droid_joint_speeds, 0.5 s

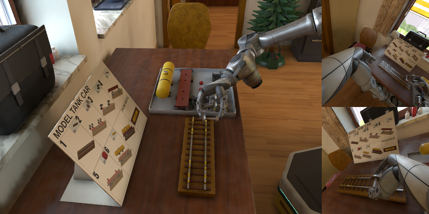R joints 53 38 -59 102 16 -52 127, 749 -2 104, 30 76 -57, 92 -38 -3, 34, tips 13 15 134, 17 81 136, 7 48 68, -11 46 60. L joints -52 101 54 135 72 -30 109, 532 351 291, 31 -76 -57, -88 -46 12, 104, tips 9 10 133, 25 -112 135, 6 -113 135, -11 -113 131. Torso joints 577. Base. Camera 1066 740 707, -15 -80 -58, -97 22 -5

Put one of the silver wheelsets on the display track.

[0.29, -0.52, -0.07, -0.71, 0.00, 0.15, -0.03, 0.82, 0.000, 0.000, 0.000, 0.000, 0.000, 0.000, 0.000, 0.000, 0.000, 0.000, 0.000, 0.000, 0.00, 0.00, 0.00, 0.00, -0.01, 0.00, 0.01, 0.00, 0.000, 0.000, 0.000, 0.000, 0.000, 0.000, 0.000, 0.000, 0.000, 0.000, 0.000, 0.000, 0.001, 0.000, 0.000, 0.000]
